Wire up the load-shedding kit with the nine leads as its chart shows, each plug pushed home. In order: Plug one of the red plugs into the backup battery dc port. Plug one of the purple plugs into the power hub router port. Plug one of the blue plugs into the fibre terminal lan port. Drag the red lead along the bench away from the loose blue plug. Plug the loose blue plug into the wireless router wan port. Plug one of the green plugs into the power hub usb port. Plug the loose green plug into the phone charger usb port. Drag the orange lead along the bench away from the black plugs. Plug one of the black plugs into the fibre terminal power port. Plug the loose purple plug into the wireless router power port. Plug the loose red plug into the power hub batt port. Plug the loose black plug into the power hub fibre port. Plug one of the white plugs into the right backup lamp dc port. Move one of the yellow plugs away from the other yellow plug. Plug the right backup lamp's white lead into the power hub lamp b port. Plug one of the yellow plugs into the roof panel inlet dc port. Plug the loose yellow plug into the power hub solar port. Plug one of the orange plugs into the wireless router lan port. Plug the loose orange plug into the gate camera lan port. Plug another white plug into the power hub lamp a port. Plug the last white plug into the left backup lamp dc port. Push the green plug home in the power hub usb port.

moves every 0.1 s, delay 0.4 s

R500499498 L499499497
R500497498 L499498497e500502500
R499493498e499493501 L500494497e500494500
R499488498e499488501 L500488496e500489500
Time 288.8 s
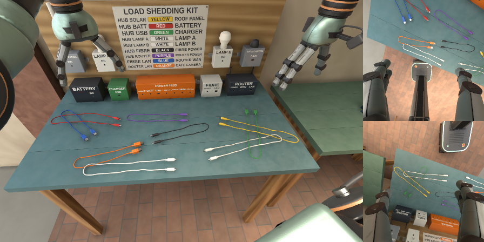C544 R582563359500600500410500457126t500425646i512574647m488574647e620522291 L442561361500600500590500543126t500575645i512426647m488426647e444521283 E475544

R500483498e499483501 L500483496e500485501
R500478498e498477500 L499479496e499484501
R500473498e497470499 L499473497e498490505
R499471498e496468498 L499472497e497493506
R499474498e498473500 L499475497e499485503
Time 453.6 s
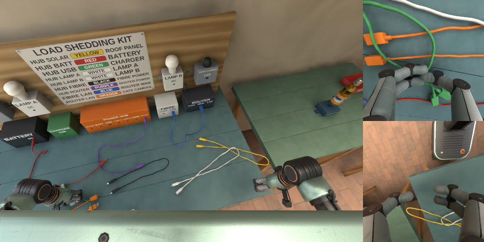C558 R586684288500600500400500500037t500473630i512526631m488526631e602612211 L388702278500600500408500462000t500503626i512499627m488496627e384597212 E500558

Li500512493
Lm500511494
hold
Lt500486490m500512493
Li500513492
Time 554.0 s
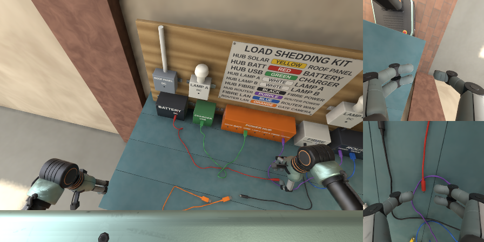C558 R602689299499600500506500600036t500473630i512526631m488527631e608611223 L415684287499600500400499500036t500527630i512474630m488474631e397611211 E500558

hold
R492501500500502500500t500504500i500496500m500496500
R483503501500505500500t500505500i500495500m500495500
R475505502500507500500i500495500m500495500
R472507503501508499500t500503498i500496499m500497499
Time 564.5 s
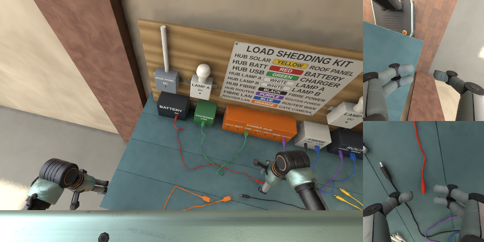C558 R587693297500600501547499588036t500473629i512526630m488526631e593620219 L416684287500600500400500500036t500527630i512474630m488474631e398611211 E500558

R500500499
hold
hold
hold
R498509499t500505500i500495500m500495500
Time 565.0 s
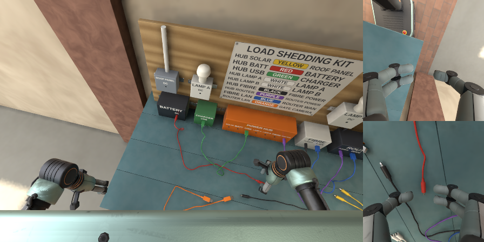C558 R587693297500600500547500588036t500473629i512526630m488526631e593620219 L416684287500600500400500500036t500527630i512474630m488474631e398611211 E500558

R497518499500499500500
R497520499i500495500m500495500
R497517499t500503500i500497500m500496500
R497512496500502500500i500498500
R496508493500504500500t500499500
R495504490501505500500t500505497i500494498m500494498
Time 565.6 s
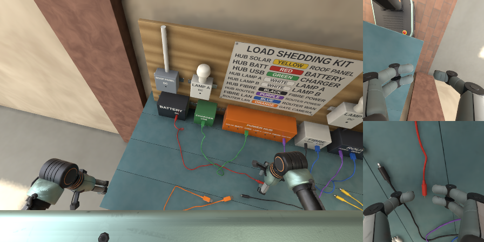C558 R587698297500600500546500589028t500477630i512522630m488522631e590622220 L416684287500600500400500500036t500527630i512474630m488474631e399611211 E500558

R495502490501505500500t500502499i500498499m500498499
R498503494t500501501i500501501m500501501
R500506499500500500500m500503501
R501505501t500499501i500502501
R500502501500499500500
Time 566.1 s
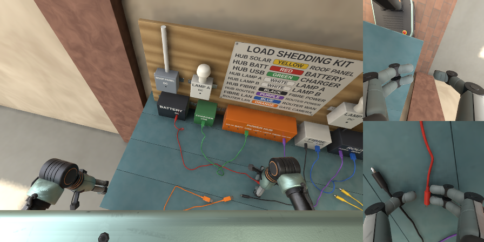C558 R585703294500600500551500586019t500480628i512517630m488517630e586622217 L416684287500600500400500500036t500527630i512474630m488474631e399611211 E500558

hold
hold
R500500501i500502501m500502501
R500499501500501500500
R500499501500505500500t500499501i500502501m500502501
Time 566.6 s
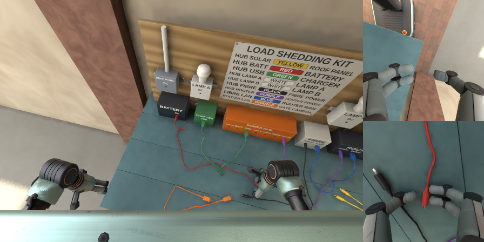C558 R584704293500600500551500586021t500480629i512518630m488518630e586622218 L416684287500600500400500500036t500527630i512474630m488474631e399611212 E500558

R500499501500509500500
R500499501500511500500m500500501
R500500501500510500500i500499500m500499500
R500502500500506500500i500499500
R500503499t500501500
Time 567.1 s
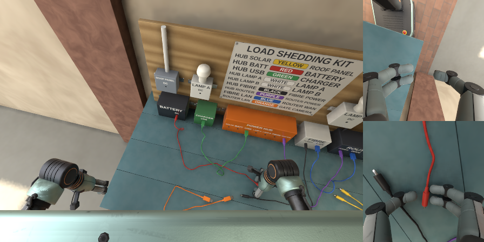C558 R584704294500600500555500583023t500480630i512519631m488519631e586622218 L416684287500600500400500500036t500527630i512474630m488474631e399611211 E500558

hold
R500503499
hold
hold
Rt500504500i500495500m500495500
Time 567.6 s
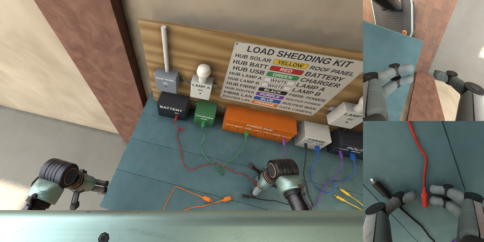C558 R584704294500600500564500577022t500480629i512519631m488519630e586623218 L416684287500600500400500500036t500527630i512474630m488474631e399611211 E500558

hold
Rt500504500i500495500m500495500
Rt500503501i500496501m500496501
Ri500496501m500496501
Rt500503501i500496501m500496501
Rt500503500i500495500m500495500
Rt500499500i500495500m500499500
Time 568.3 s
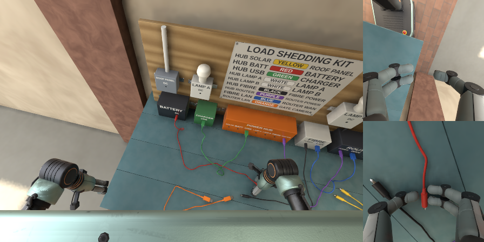C558 R584704294500600500564500577013t500484629i512514630m488514630e586623218 L416684287500600500400500500036t500527630i512474630m488474631e399611211 E500558

Rt500502499i500498499m500498499
Rt500511494i500492495m500491495
Rt500518489i500487492m500486492
Rt500519487i500485490m500484490
R500497498i500485491m500484491
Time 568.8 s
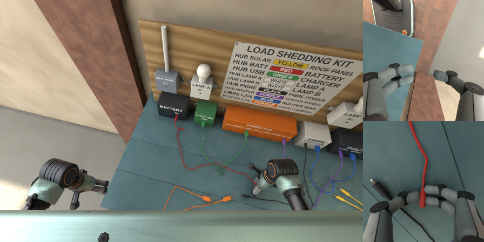C558 R584704295500600501564499577007t500485629i512509631m488510630e586623218 L416684287500600500400500500036t500527630i512474630m488474631e399611211 E500558

R500490498
R499481501500498501500i500485491
R497476507499495501500m500483490
R493475516497488502500
R487474527496480503500
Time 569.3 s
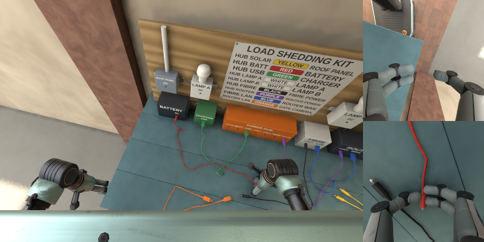C558 R584704294500600500564500577003t500489628i512508629m488510630e586622218 L416684287500600500400500500036t500527630i512474630m488474631e399610211 E500558

R484473533496473503500
R485473531496468502500
R487473527498464501500
R489473522499463500500
R490476519500462500500
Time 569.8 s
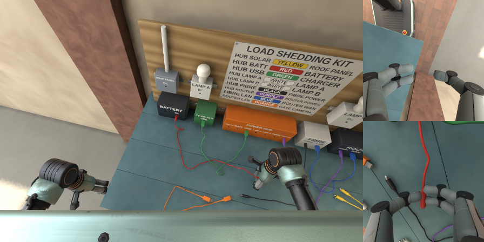C558 R580691302497600496546505589003t500489628i512508630m488510630e584625228 L416684287500600500400500500036t500527630i512474630m488474631e398611211 E500558

R491481518500462500500
R491488518501463501500
R490497519501464501500
R490506519500463500500
R491515518500462500500
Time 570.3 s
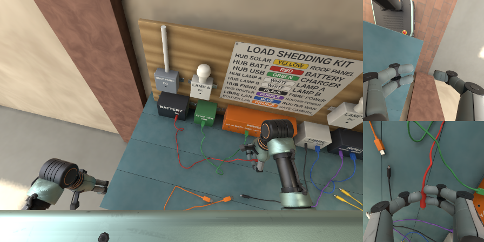C558 R574678315500600492483508598003t500489628i512508630m488510630e575628242 L416684287500600500400500500036t500527630i512474630m488474631e399611211 E500558

R492522519500463500500
R492527523499463499500
R495527528498468496500
R499526532497476492500
R501522532497484489500
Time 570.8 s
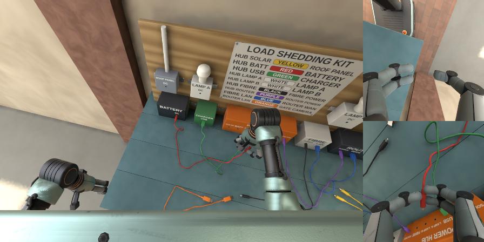C558 R569681325504600494425507566003t500489628i512508630m488510630e566628251 L416684287500600500400500500036t500527630i512474630m488474631e399610211 E500558

R503515527497492489500
R503508518499497492500
R502502507500500496500
hold
R501499498501500500500
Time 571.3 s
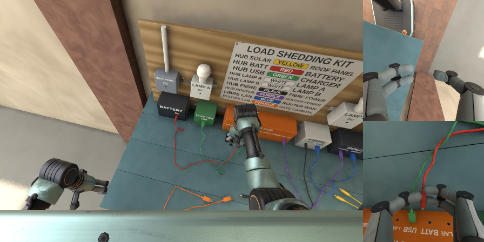C558 R568694341519598492406520526003t500489628i512508630m488510630e557624269 L416684287500600500400500500036t500527630i512474630m488474631e399610211 E500558

hold
hold
R501499500
hold
hold
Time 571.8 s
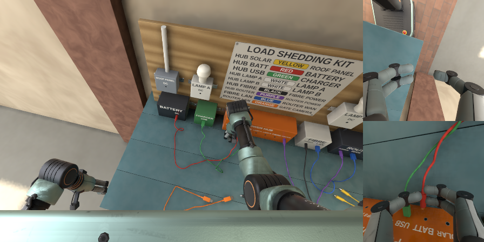C558 R569696344524597491407526525003t500489628i512508630m488510630e556623271 L416684287500600500400500500036t500527630i512474630m488474631e399610211 E500558

hold
hold
R501499498
hold
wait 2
R501498504499497500500
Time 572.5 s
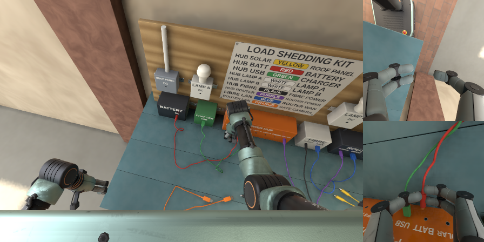C558 R569696344524597492407526525003t500489628i512508630m488510630e557623271 L416684287500600500400500500036t500527630i512474630m488474631e399610211 E500558

R501497509498494500500
R502496512498494500500
R502498510499496501500
R502499507
R502500503500499500500
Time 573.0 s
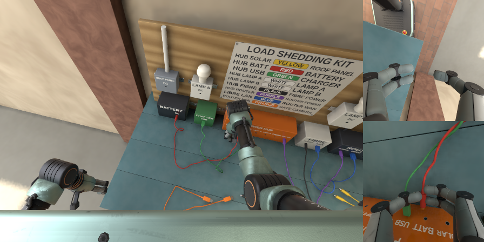C558 R569695346525597491406526521003t500489628i512508630m488510630e557622273 L416684287500600500400500500036t500527630i512474630m488474631e399610211 E500558

R502500502
R502501502
R502500503
R501498504
R502497507
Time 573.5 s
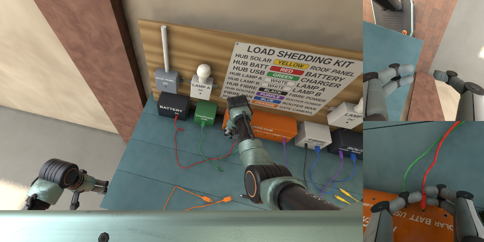C558 R570695349525596491405526517003t500489628i512508630m488510630e557619277 L416684287500600500400500500036t500527630i512474630m488474631e399610211 E500558

R503497510
R504497513
R505496515
R505496514
hold
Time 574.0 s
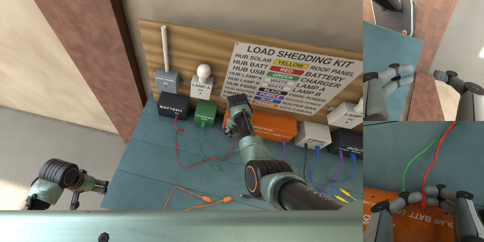C558 R571695352525596490405526517003t500489628i512508630m488510631e558618281 L416684287500600500400500500036t500527630i512474630m488474631e399610211 E500558

hold
R502497503
R500498497
R500499496t500518487i500484490m500482489
hold
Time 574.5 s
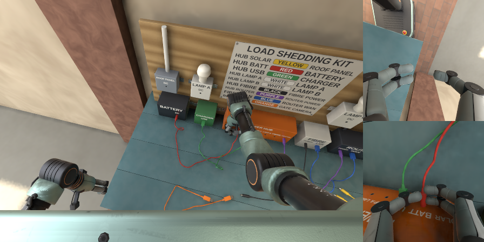C558 R571695354525596490405526517003t500489628i512508630m488510631e559616285 L416684287500600500400500500036t500527630i512474630m488474631e399611212 E500558

hold
hold
hold
hold
Ri500485491 L502500499500491500500
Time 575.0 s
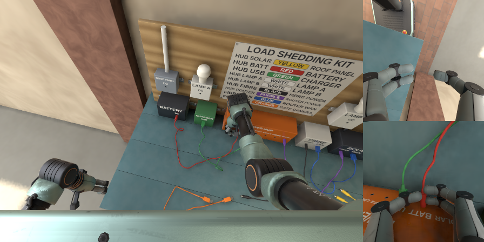C558 R571695352525597491405526517003t500489628i512508630m488510631e558618280 L416684287500600500400500500036t500527630i512474630m488474631e399610210 E500558

R501499498t500511492i500492495m500490493 L504501498500481500500
Rt500497500i500507499m500505498 L505502498500473500500
R500497496t500486502i500515500m500515499 L506502498500469500500
R496490493501500501500t500483503i500517501m500516500 L506502498500468500500
R493483489501500503500i500513501 L506502498501467500500
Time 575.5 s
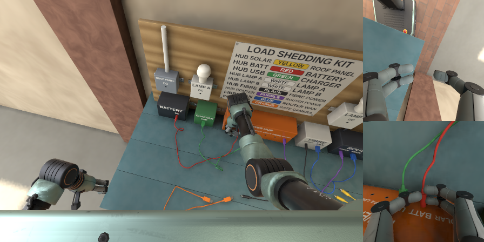C558 R571695352525597491405526517003t500489628i512508630m488510631e558618280 L417685286500600500401500487036t500527630i512474630m488474631e400611210 E500558

R492483478503500507500t500494501i500506501m500505501 L506502499501467500500
R493486466504501512500t500499500m500501500 L506502499500469500500
R496486456505500514500t500501499 L507502498500469500500
R499482452504499514500 L507502498500467501500
R506477450503498511500 L507502498500466501500
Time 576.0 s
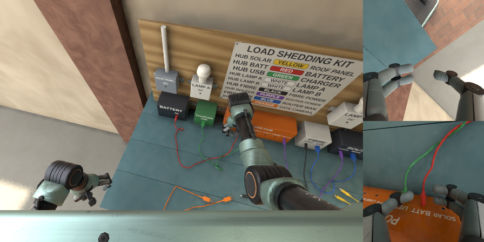C558 R568690348520598493404521517037t500472631i512526630m488526631e558622272 L420686286500600500425500434036t500527630i512474630m488474631e405613209 E500558

R514474454501496505500 L506502499500467500500
R521479453500495502500 L506503499500466500500
R524487452499495501500 L506503499500467500500
R526496449499494500500 L506502498500471500500
R526502449499494500500 L505501498500478500500
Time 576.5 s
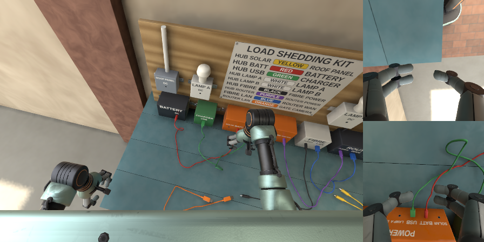C558 R569680325501600501401501515036t500473630i512526631m488526631e568629245 L423688286500600500475500403036t500527630i512474630m488474631e410616209 E500558

R525509451500495500500 L503500499501487500500
R523515454500495501500
R518517462500496501500 L500499499500499500500
R513514472500497500500
R507509485
